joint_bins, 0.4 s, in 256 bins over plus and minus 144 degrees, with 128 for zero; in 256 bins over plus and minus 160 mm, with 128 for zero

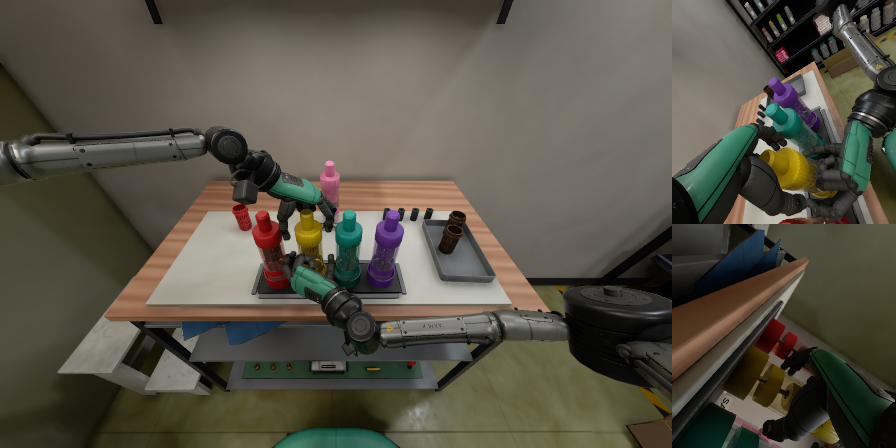R joints 60 34 -101 114 -43 -50 17, 466 59 97, 99 0 -12, 0 100 0, 75, tips 15 2 124, 24 93 126, 6 91 126, -10 41 63, -22 39 55. L joints 109 48 -107 106 110 -46 -21, 468 62 192, 1 0 -100, -32 95 0, 74, tips 17 -3 125, 23 -92 125, 7 -93 125, -10 -41 61, -22 -40 56. Torso joints 299. Base. Head 0 38. Camera 117 0 521, 75 0 -67, 0 -100 0

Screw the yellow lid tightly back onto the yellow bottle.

127 129 127 130 127 126 127 194 128 128 128 128 127 128 128 128 127 128 127 130 128 128 130 129 128 129 128 129 126 128 186 127 127 128 128 130 128 128 129 128 128 128 130 128 128 128 128 128 128 128 128 128
